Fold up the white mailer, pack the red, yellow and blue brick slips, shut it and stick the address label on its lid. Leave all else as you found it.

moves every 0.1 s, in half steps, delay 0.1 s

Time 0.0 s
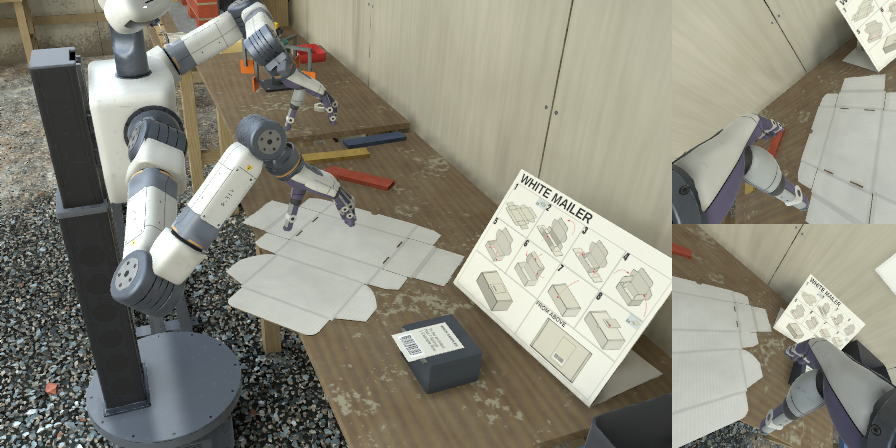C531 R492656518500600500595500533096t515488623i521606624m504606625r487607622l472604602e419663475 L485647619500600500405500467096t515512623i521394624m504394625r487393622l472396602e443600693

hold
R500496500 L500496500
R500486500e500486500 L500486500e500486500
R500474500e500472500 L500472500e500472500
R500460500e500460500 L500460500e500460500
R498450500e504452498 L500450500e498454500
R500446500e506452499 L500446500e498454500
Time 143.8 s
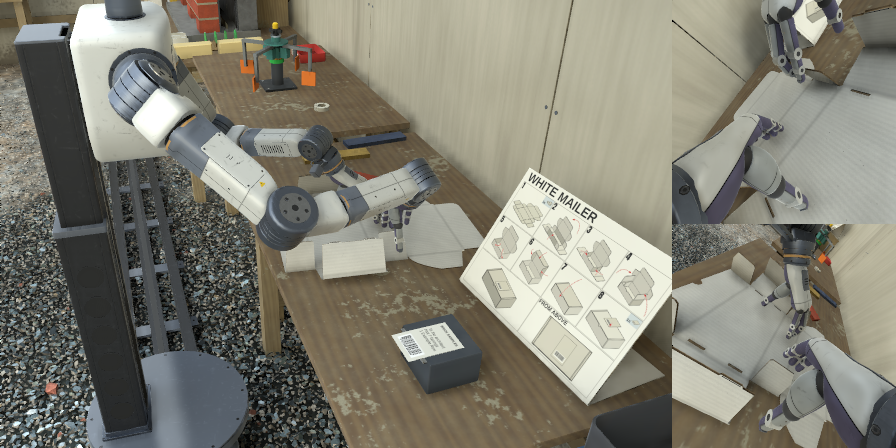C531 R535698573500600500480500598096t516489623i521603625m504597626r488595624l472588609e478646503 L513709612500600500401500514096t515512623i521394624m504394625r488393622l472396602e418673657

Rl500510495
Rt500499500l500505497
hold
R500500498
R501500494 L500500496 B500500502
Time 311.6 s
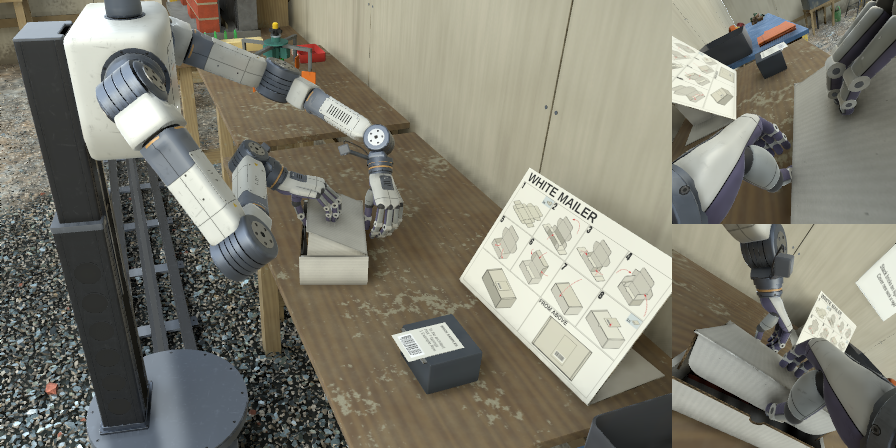C531 R491690580529596500596471501061t515506624i521580626m504583626r487578623l472570609e459658496 L523705589476596488461502592026t515474624i521433626m504433625r488432621l473430609e462634659

R478506499499500528500t500485499i500519499m500514499r501517499l500526497 Lt501501500
R474512499497500522500t501484499i500521498m500517498r501517499l499525496
R474518499498500518500t501493500i500517497m500514498r501517498l500516496
R476522499498500514500t500502501i500509498r501515497l501505498
R476526499i499503499r500511498l501502499 Lt501501500
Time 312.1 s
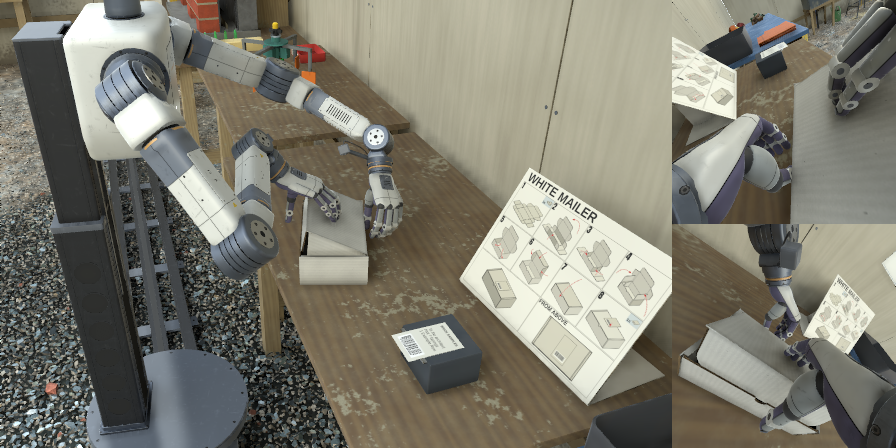C531 R486690580512599500599488501096t515491624i521607623m504607624r488601620l471598606e459658497 L523704589476596488460502592026t515474624i521433626m504433625r488432621l473430609e462634659

R476530497501500508500i499497501m500496501
R476534497t500501500m500491503r500501500
R478536497i500488504m500488503r500498501
R478540497i500484505m500485504r500496502
R478544497i500480506m500481504r499494502 Lt501500501
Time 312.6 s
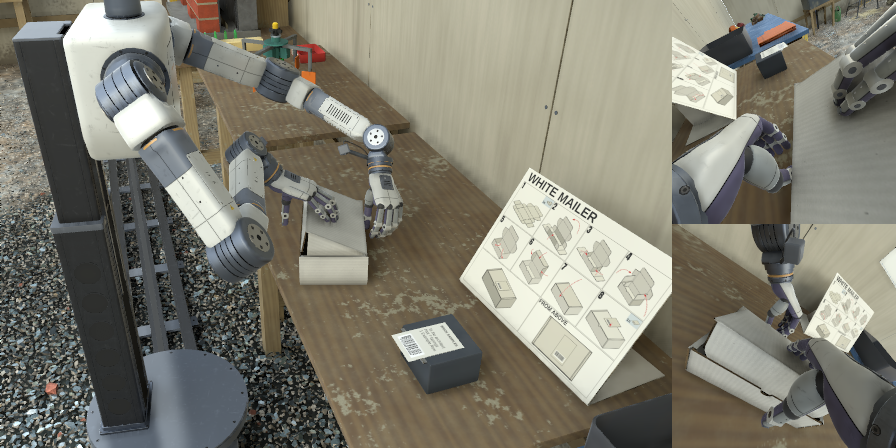C531 R483692580514599501599486500096t515494625i521615620m504616621r488613618l472599605e457660497 L523704589476596488460502592026t515474624i521433626m504433625r488432621l473430609e462634659

R476546497i500476507m500478505r499492503
Ri500473508m500474506r499488504
Ri500470508m500471506r500487504 Lt501500500
R478542495497498522500i500466508m501468506r500485505
R478540495i500467506m501467504r500482504
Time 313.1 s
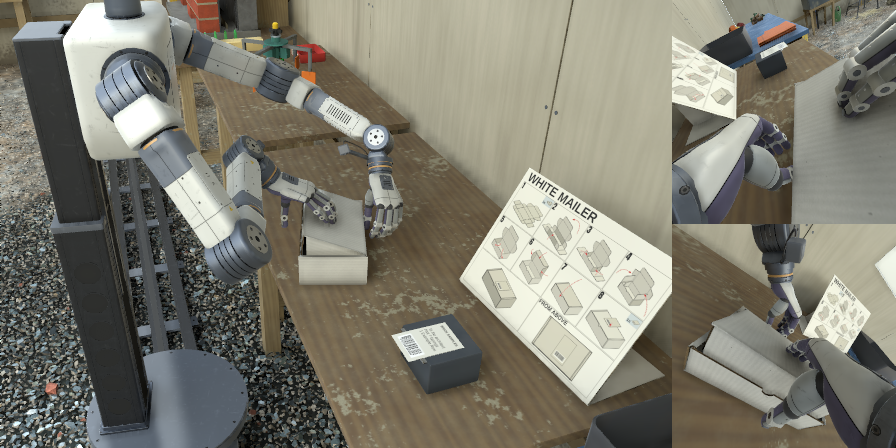C531 R483693580517598501598483500096t515494625i521611621m504613622r487611619l472599605e456661497 L523705589476596488460502592026t515474625i521433626m504433625r488432621l473430609e462634659

Rm501483500r500496501 Lt499500500
Ri500494500m500491500r500501499
R496510500i500498500m500496500r500504499
Ri500501500m500499501
Ri500503500m500502501
Ri500506500m499505501
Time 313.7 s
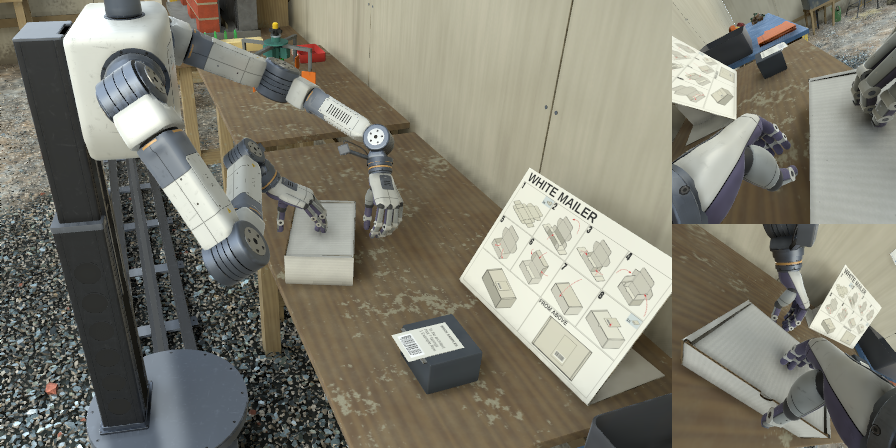C531 R480697580510599500599490501076t515494625i521586627m504584626r487599622l472599605e455661497 L523704589476596488460502592026t515474625i521433626m504433625r488432621l473430609e462634660

Ri500508499m499507501
Ri500508499m499510501 L502502500
Ri500506498m500507500r500499500l500499500
R502500498t500511500i500493499m500488500r500488500l500490504e508494499 L510496503t500503500i500497500m500496500r500497500l500497500
R504482498m500488500l500489504 L519488506
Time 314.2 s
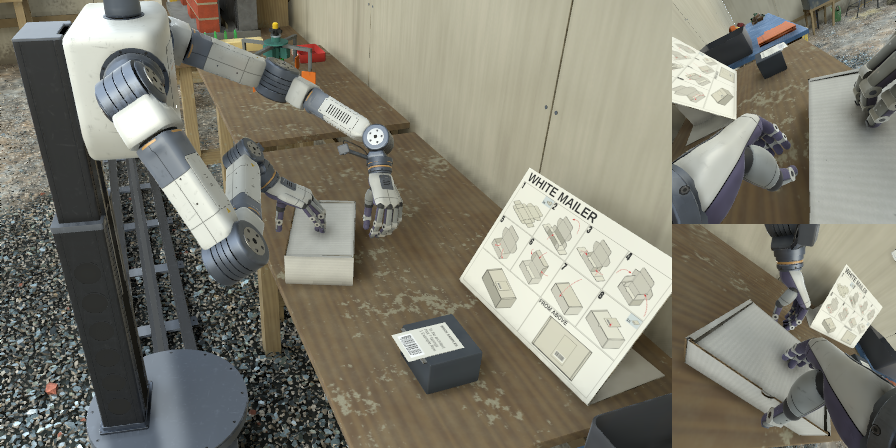C531 R479697580510600500600490501082t515494625i521595627m504587626r487599622l472599605e455661497 L523704589476596488460502592026t515474625i521433626m504433625r488432621l473430609e462634660

R511464491500498500500t500509500i500490500m500488500r500488500l500487502 L527478511
R518450480501498494500t500509499i500490499m500494499r500488500l500491500 L522470515500502500500
R536460454500496484500t500509500i500490500m500494500r500488500l500493499 L508466517502504496500
R557480428499494472500t500509500i500488500r500488500l499492499e492448412 L490470517503508492500
R568498405498492466500t500511500i500495500m500497500r500495500l499497500e475434386 L476476515503510492500
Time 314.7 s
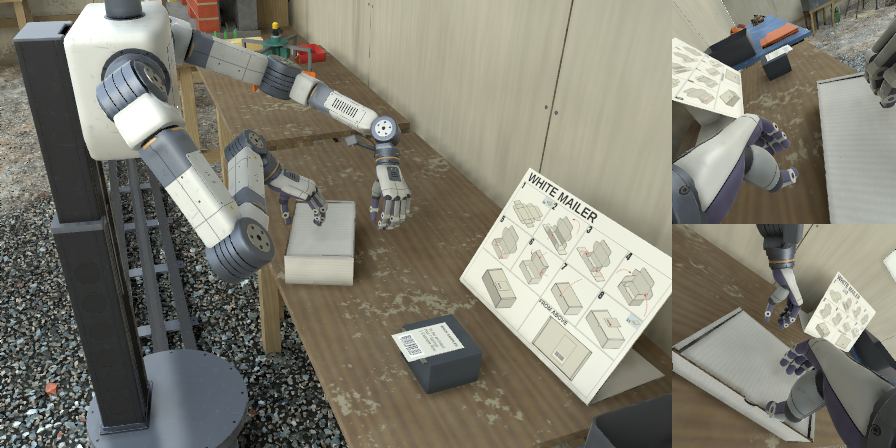C531 R483689576513599500599486502051t515511625i521580625m504573625r488579622l473579610e457657493 L527699592477597489462502592032t515477625i521430626m504429625r488429622l473427609e464631659

R565506393498490464500t500510500i500494500r500496500l500496500e460424380 L468476512503510492500
R556506384501490462500t500503499m500498499r500498500e445418383 L466476512503510492500
R547506379501490462500t501513497i500489498m500496499e438414392 L466476514503510492500
R539508374501490462500t500506499i500497499m500499500e435412406 L466478514503510492500
R536510369501490462500t501513498i500495499m500498500e437414422 L466478514501510492500
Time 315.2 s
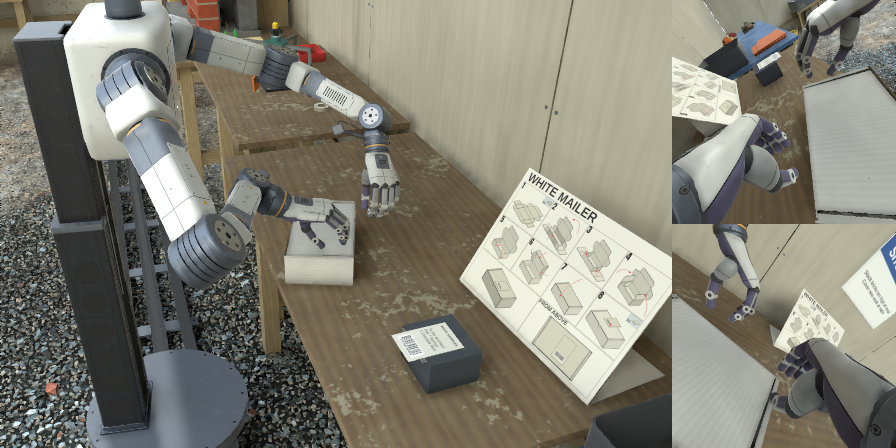C531 R499689550543590501590457510031t515523624i521569625m504569625r488571622l473573609e447639465 L520693596483598493469502595032t515477625i521430626m504429625r488429622l473427609e461627671

R534514367501490462500t499495501i500505501m500502500 L466478514501510492500
R534518369498490464500i500504501m500502500 L466480516503510492500
R536522369498490464500 L464482516503512492500
R537524372501490462500t500497501 L462486514503512492500e484482534
R537524374501492462500 L462488514503510492500
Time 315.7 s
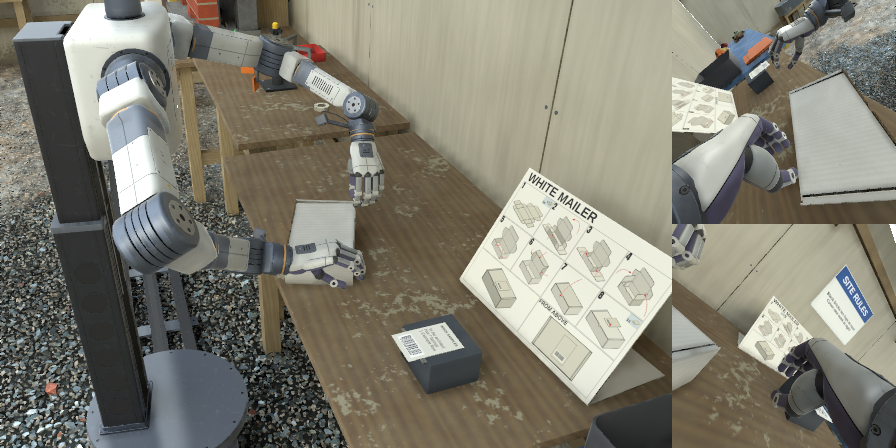C531 R508692518569573505571432518031t515524624i521570625m504570625r488571622l473573609e434622451 L512688600490599496478502598032t515477625i521430626m504429625r488429622l473427609e457624681

R539526376501492462500 L462486514503510492500
R539526374501490462500 L460488515503510492500
R537524375501490462500 L460488513503510492500
R531520389500492468500e519550524 L464490512503510492500
R525516408499494474500 L473490511501508494500
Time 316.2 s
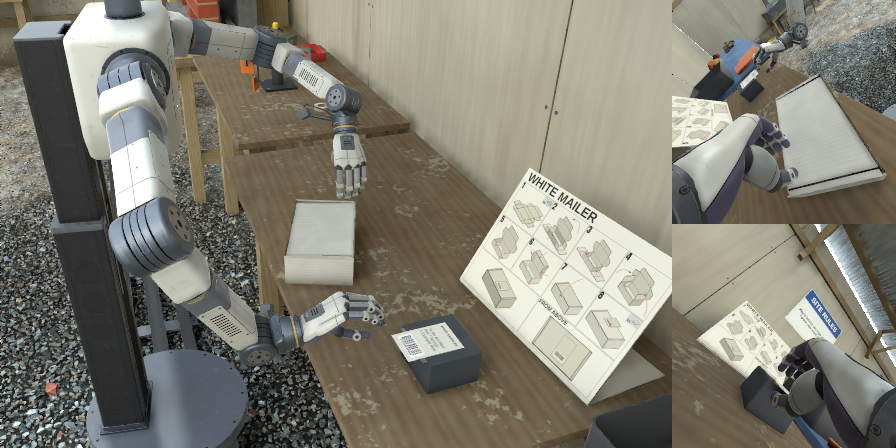C531 R518697486588547512544413522032t515523625i521570625m504570625r488571622l473573609e433626452 L503684603497600499487501599032t515477625i521430626m504429625r488429622l473427609e453620689

R517510440498496482500 L483494508
R508504471499500492500 L492498503500502500500
L498500500
L500500500
hold
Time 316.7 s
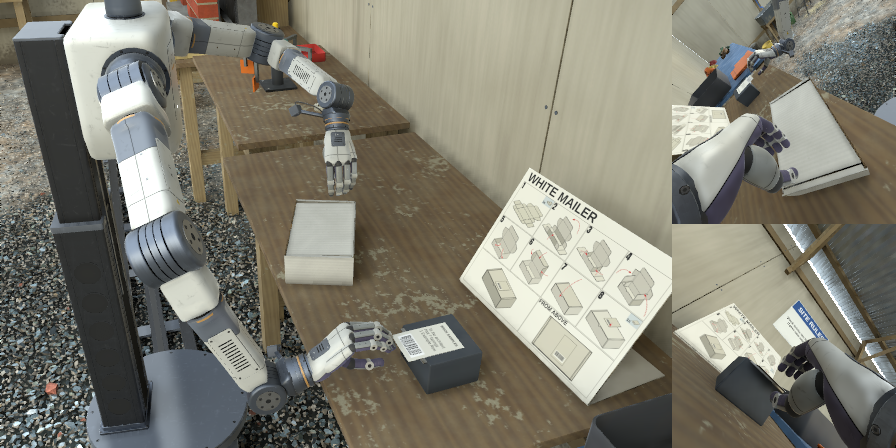C531 R522699473593535515531408524032t515523625i521570625m504570625r488571622l473573609e436633456 L499683605500600500491500600032t515477625i521430626m504429625r488429622l473427609e451619693

hold
R504502500
R515500506
R527498511
R535498514e525504511
R537500514e540498517
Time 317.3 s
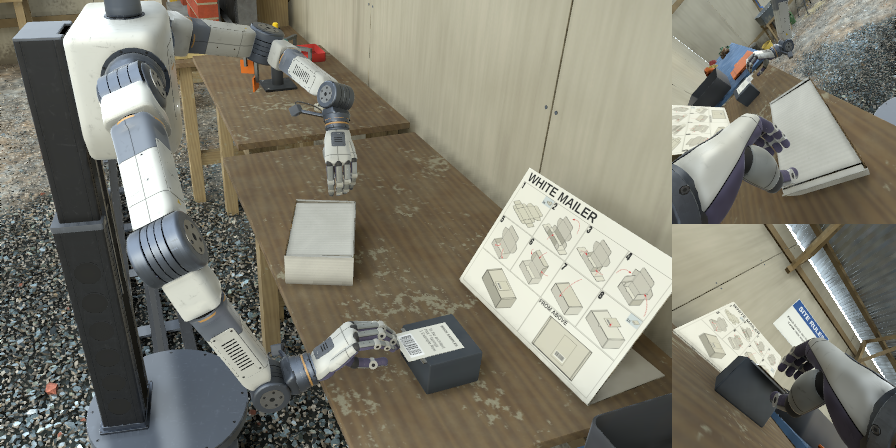C531 R524699474593535514531408524032t515523625i521570625m504570625r488571622l473573609e436633457 L499683605500600500491500600032t515477625i521430626m504429625r488429622l473427609e451619692

R537500514e548494520
R533498512e538496517
R519500508
R508500503
hold
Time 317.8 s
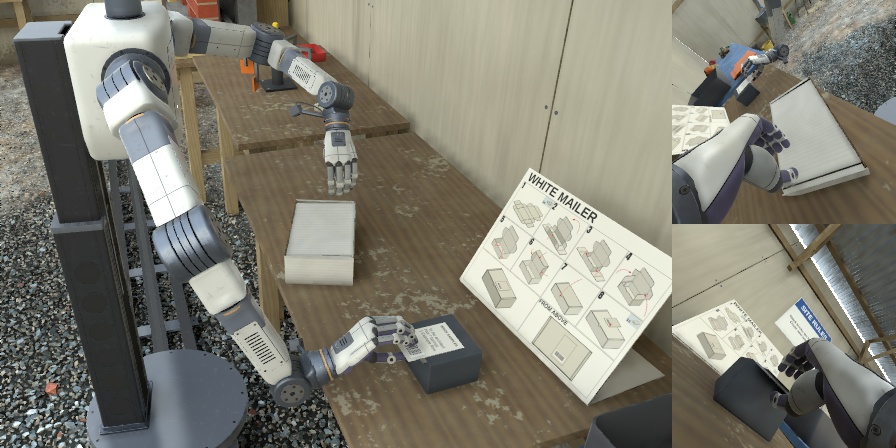C531 R532699477593535514531408524032t515523625i521570625m504570625r488571622l473573609e445633461 L499683605499600500491500600032t515477625i521430626m504429625r488429622l473427609e451619692

hold
hold
Rt500506500i500495500m500496500r500495500l500496500
hold
Rt500506500i500495500m500496501r500495500l500495500
Rt500505500i500495500m500496500r500495500l500495500
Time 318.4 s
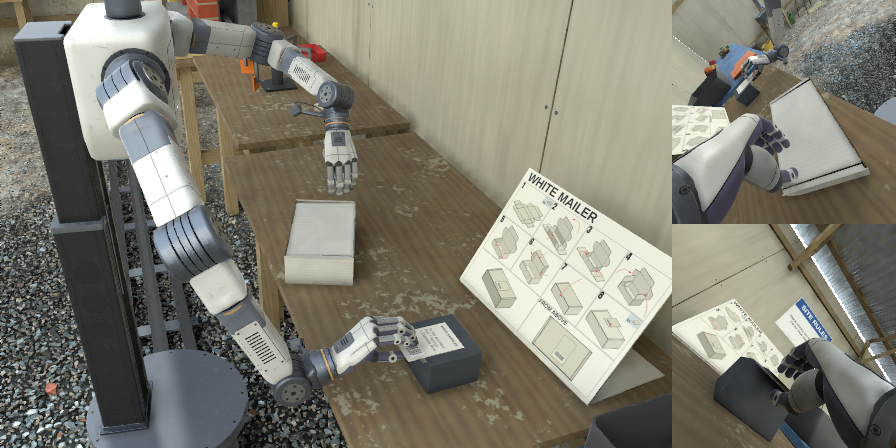C531 R532699477593535514531408524024t515527625i521566625m504567625r488567622l473570609e445633461 L499683605500600500491500600032t515477625i521430626m504429625r488429622l473427609e451619692

Rt500504500i500495500m500495500r500495500l500495500
Rt500505500i500495500m500495500r500495500l500494500
Rt500505500i500495500m500495500r500495500l500494500
Rt500505500i500495500m500495500r500495500l500494500
Rt500505500i500495500m500495500r500495500l500494500
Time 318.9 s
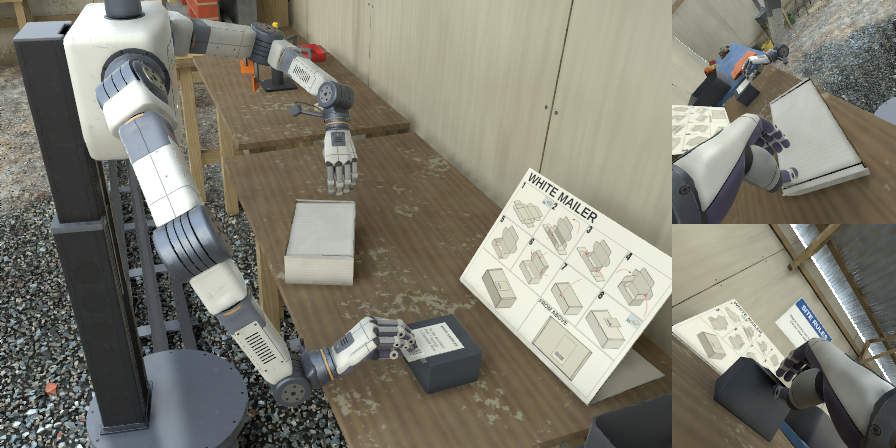C531 R532699477593535514531408524010t515535625i521559626m504560625r488560622l472561609e445633461 L499683605500600500491500600032t515477625i521430626m504429625r488429622l473427609e451619692

Rt500505500i500494500m500495500r500495500l500494500
Rt500505500i500494500m500495500r500494500l500495500
Rt500503499i500498499m500499499r500494500l500495500
Rt500506498i500496498m500500499
Rt501510496i499494497m500500499
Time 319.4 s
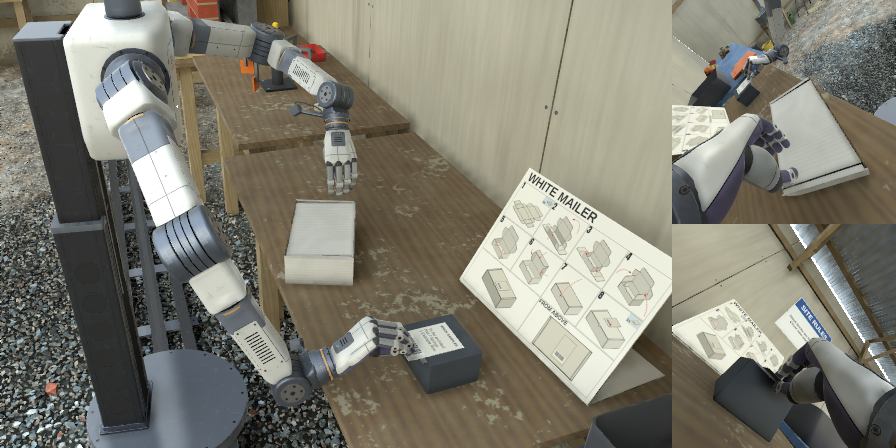C531 R532699477593535514531408524000t515539625i521554627m504553625r487551622l472553610e445633460 L499683605500600500491500600032t515477625i521430626m504429625r488429622l473427609e451619692

Rt501514495i499494497m500499499
Ri499495497
Rt501512496i500495497
Ri500494497
Ri500494497
